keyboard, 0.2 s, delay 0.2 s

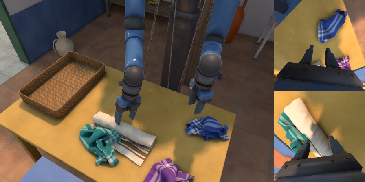R -39 738 535, -17 97 -18, 79 24 56, 66. L 254 658 542, 0 100 0, 28 0 -96, 41. Base. Camera 810, 1 72 69, 100 -2 0

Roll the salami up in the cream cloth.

R> s2 q8 j2 x4
